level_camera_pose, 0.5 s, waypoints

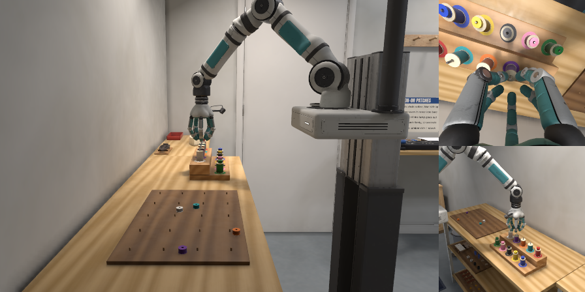R -78 230 1497, 0 100 1, -60 1 -80, 33, tips 0 -24 147, 23 -7 147, 14 20 146, -15 20 146, -23 -7 146. Base. Camera 396, 0 18 98, 100 -1 0
R481558624500600501440501420033t500500500i500500500m500500500r500500500l500500500 B500500500

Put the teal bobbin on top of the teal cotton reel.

R481562576500600500440500420034t500500501i501500500l500499500
